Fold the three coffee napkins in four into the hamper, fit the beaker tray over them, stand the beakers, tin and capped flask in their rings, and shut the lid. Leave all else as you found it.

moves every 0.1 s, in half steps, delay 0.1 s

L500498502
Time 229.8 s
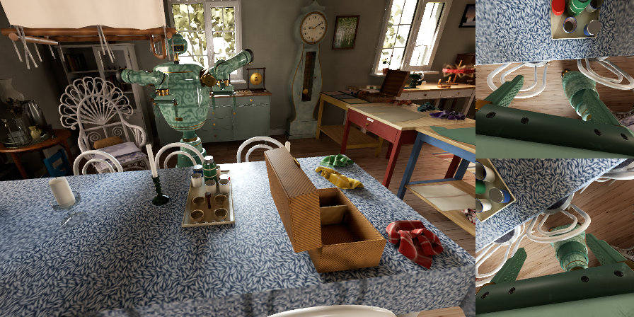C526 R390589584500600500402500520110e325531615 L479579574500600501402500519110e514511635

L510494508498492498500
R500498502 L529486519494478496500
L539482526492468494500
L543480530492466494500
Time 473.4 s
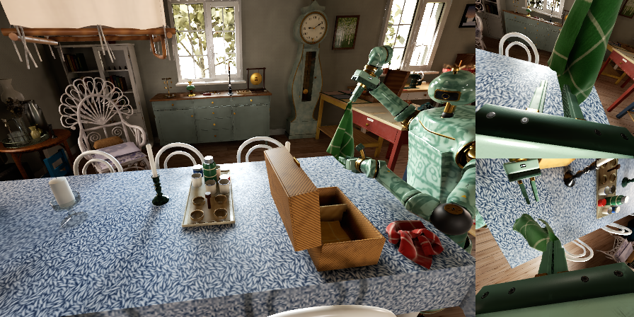C526 R637561525457590496410457491001e687549582 L629628503484524596599500516028e655618380

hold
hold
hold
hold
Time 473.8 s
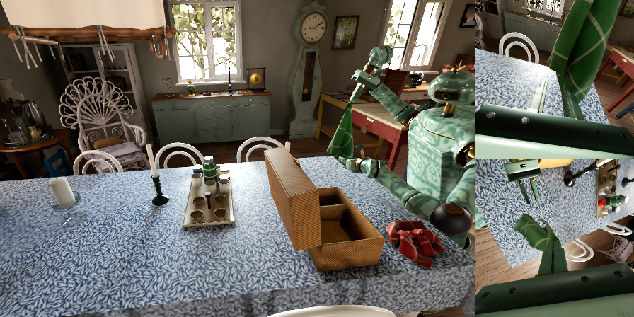C526 R637561525457590496410457491001e687549582 L629628503484524596599500516028e655618380

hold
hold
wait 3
L501498514502498500500
L501494530504494502500
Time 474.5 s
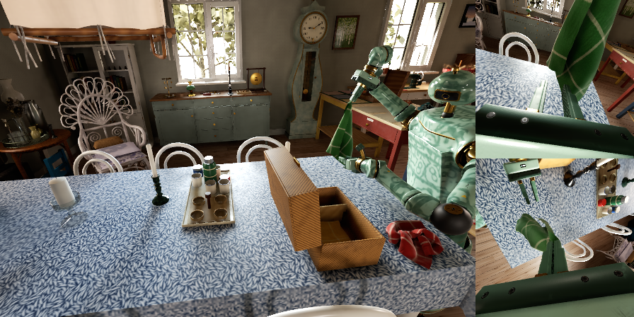C526 R637561525457590496410457491001e687549582 L629628503484524596599500516028e655620381

L500494538506494502500
L500494536506494502500
L500494534506492502500
L499492532506492502500
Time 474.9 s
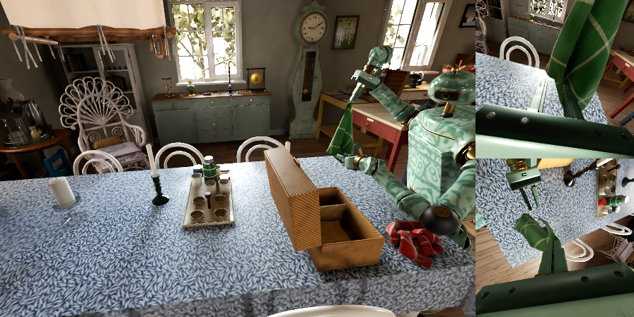C526 R637561525457590496410457491001e687549582 L629627511480520596598500520028e654629389

L499494522
hold
hold
hold
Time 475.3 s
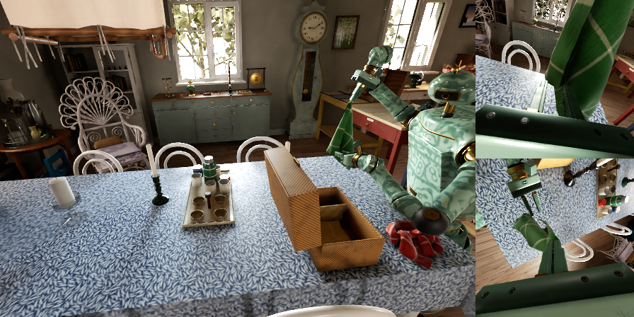C526 R637561525457590496410457491001e687549582 L629627515477518596597500523028e654632392

hold
hold
hold
hold
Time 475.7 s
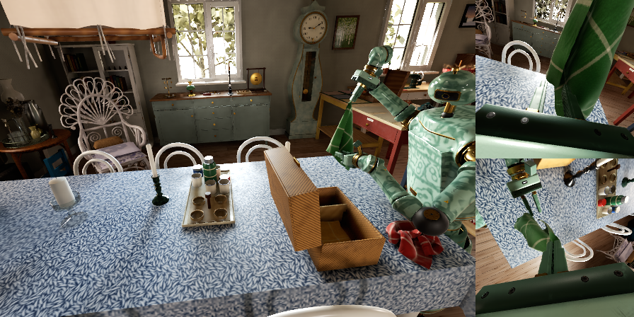C526 R637561525457590496410457491001e687549582 L629627515477518596597500523028e654632392

hold
L500502510
L501504518
L501504524
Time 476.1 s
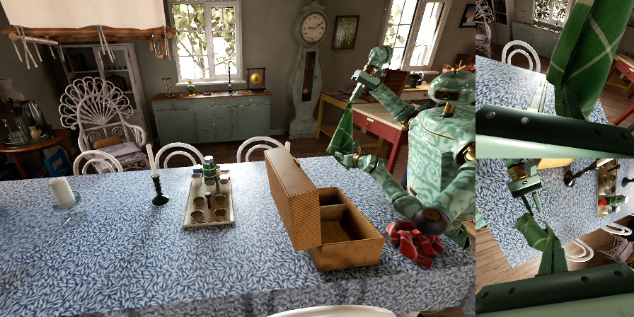C526 R637561525457590496410457491001e687549582 L629627515477518596597500523028e654632393

L499504522
L497504522
L495504520
L495504520
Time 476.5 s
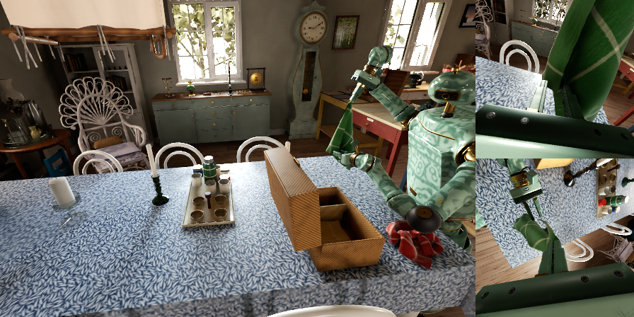C526 R637561525457590496410457491001e687549582 L628628520478518596597500523028e653634398

L495504520
hold
L500500504
hold
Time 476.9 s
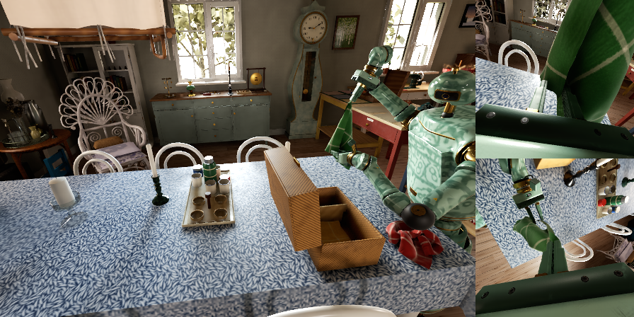C526 R637561525457590496410457491001e687549582 L627629524478518596597500523028e652635402

hold
hold
hold
hold
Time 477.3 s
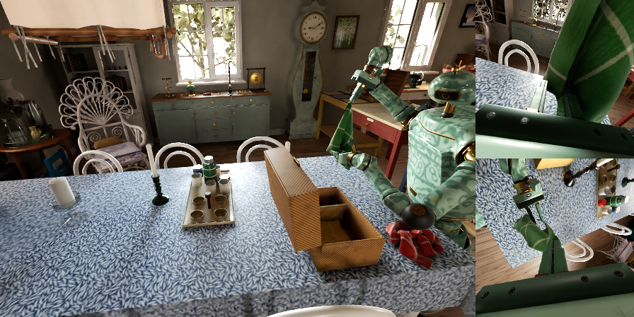C526 R637561525457590496410457491001e687549582 L627629524477518596597500523028e652635402

hold
hold
hold
hold
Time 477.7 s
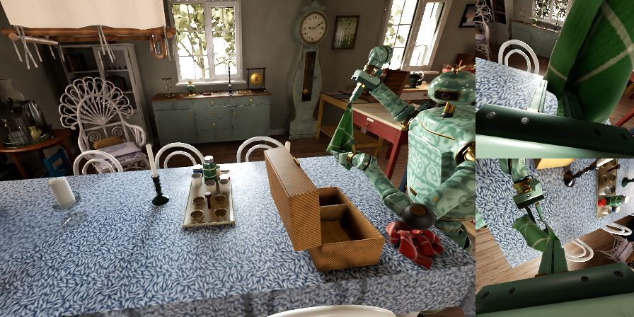C526 R637561525457590496410457491001e687549582 L627629524477518596597500523028e652635402

hold
hold
L500498500500500500493
hold
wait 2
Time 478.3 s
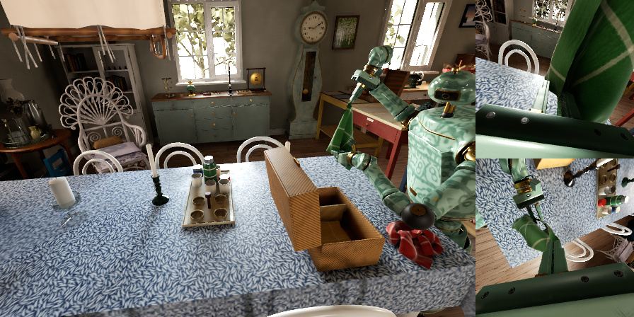C526 R637561525457590496410457491001e687549582 L627629524477518596597500523021e652635402

L502500500500500500492
hold
hold
hold
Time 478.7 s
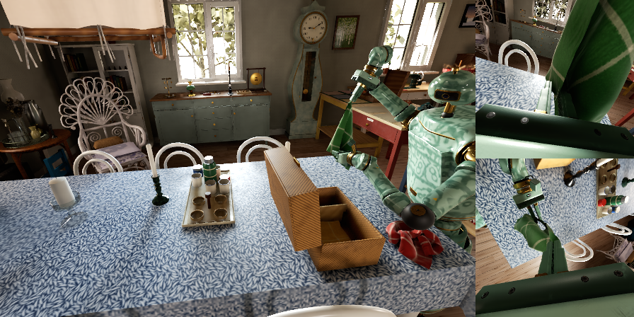C526 R637561525457590496410457491001e687549582 L627629524477518596597500523013e652635402

L502498498500500500496
hold
hold
hold
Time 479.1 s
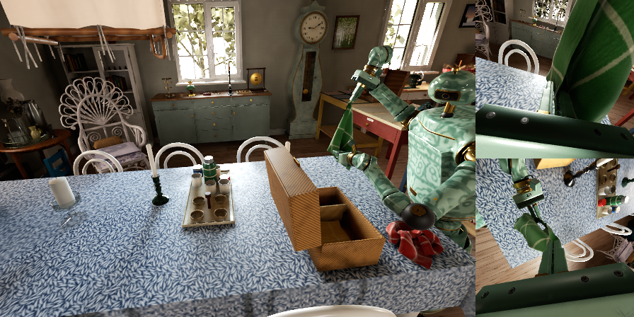C526 R637561525457590496410457491001e687549582 L627629524477518596597500523007e652635402

hold
hold
hold
hold
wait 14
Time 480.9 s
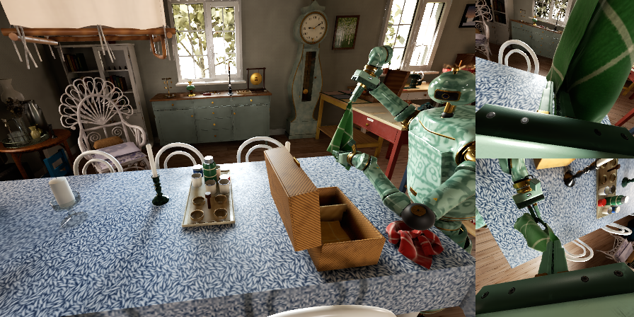C526 R637561525457590496410457491001e687549582 L627629524477518596597500523007e652635402

hold
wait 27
L500498500500500500495
hold
hold
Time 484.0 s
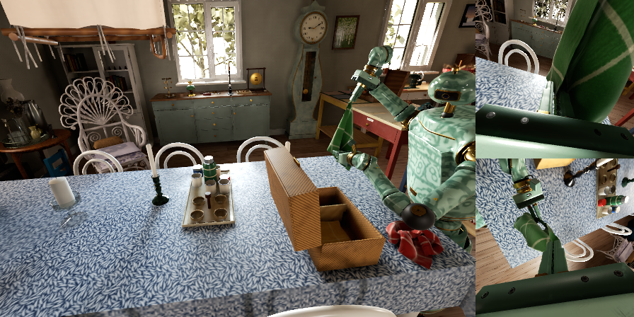C526 R637561525457590496410457491001e687549582 L627629524477518596597500523002e652635402

L502500500
hold
hold
hold
